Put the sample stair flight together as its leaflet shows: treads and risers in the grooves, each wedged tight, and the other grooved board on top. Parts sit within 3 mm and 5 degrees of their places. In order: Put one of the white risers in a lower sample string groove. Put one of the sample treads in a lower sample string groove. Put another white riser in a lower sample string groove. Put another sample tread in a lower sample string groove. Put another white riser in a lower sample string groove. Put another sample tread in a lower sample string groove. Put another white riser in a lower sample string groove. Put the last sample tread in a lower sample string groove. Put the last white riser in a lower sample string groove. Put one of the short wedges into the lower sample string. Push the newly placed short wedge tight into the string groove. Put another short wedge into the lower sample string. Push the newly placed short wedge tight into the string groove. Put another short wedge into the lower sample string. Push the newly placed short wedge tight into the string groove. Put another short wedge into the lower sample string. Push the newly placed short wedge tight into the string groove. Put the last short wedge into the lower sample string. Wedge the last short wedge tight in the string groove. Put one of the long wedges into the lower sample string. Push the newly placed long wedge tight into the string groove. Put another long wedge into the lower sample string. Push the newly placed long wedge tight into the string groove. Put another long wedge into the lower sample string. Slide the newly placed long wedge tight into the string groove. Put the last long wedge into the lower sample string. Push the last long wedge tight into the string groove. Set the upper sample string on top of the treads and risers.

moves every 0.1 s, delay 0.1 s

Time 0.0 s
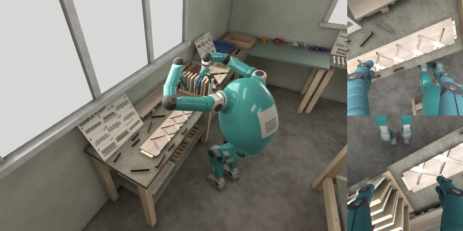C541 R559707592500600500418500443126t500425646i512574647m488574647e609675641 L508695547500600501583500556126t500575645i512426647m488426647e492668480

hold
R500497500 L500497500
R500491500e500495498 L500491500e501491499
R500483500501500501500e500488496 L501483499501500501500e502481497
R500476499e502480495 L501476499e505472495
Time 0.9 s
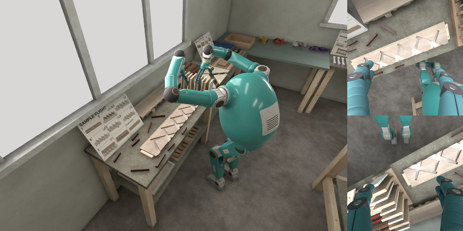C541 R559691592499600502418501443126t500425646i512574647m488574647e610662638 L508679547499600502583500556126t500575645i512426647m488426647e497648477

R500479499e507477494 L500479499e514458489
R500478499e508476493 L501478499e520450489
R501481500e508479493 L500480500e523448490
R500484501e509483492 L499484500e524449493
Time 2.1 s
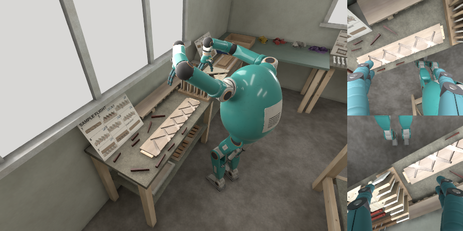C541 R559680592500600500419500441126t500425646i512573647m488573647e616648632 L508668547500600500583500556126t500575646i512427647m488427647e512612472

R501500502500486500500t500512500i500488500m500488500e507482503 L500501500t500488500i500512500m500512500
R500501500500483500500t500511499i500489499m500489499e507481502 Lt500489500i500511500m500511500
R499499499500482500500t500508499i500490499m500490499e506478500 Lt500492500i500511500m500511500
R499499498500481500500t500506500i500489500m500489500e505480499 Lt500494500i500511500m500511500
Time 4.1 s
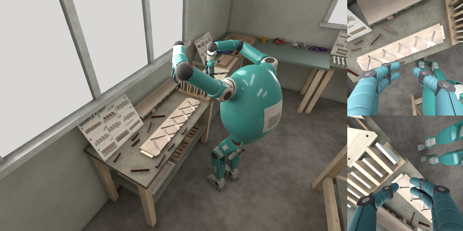C541 R571696608500600500538500408020t500479645i512516646m488516646e636648644 L508668547500600500583500556020t500521644i512485645m488485645e512613472

R516518523500487500500t500513496i500491497m500491497 Lt500483494i500510496m500510496
R516518523500487500500t500501500i500499500m500499500e524508508 Lt500502501i500498501m500498501
R516517523500486500500t500506499i500495499m500495499 Lt500506503i500493502m500493502
R515517522500485500500t500495503i500506502m500506502
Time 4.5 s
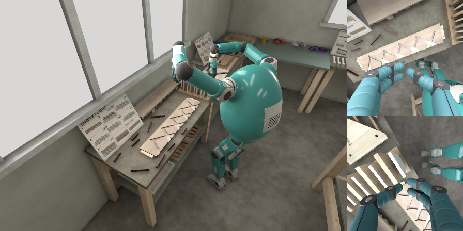C541 R578704619500600500557500418011t500485644i512512645m488512645e647652648 L508668547500600501583500556014t500517644i512486645m488486645e512612472

R514517521500484499500
R512513519501482500500
R507507513501482500500
R502501506500482500500
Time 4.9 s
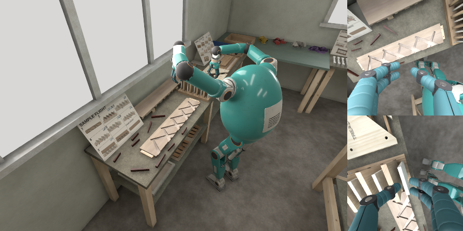C541 R583710626500600500574500433017t500482645i512517646m488517646e653655650 L508668547500600500583500556022t500520645i512481646m488481646e512612472

R497500499500485500500
R494502495500490500500
R496502496500495500500
hold
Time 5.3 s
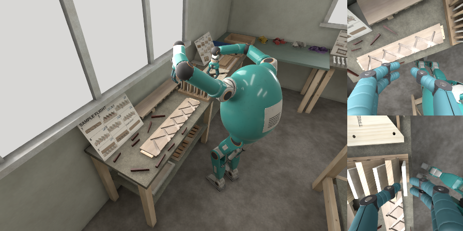C541 R582710626501600500586500449018t500482646i512517646m488517646e653656649 L507669547500600500583500556022t500520645i512481646m488481646e512612472

hold
hold
L497500500501499500500
L492500499502496500500
L486500497502493500500e498506494
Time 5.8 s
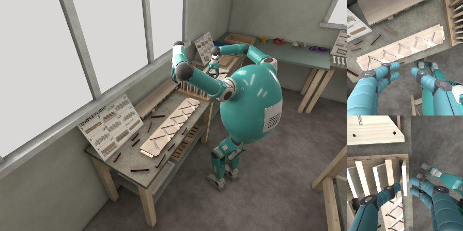C541 R582710626500600500586500449018t500482646i512517646m488517646e653656649 L507668547500600501582499557022t500520645i512481646m488481646e512613472

L482500496503490500500e498507493
L477502496504488500500e495512491
L473504496504486499500e493515491
L471507495504485498500e491518492
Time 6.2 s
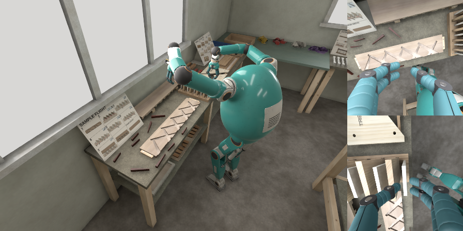C541 R582710625500600500586500449018t500482646i512517646m488517646e653656649 L498669546500600507572495570022t500520645i512481646m488481646e510617469

L470510495504484498500
L469513497504483498500e489522496
L469518498502483497500e488523500
L471521500501483497500e487524504
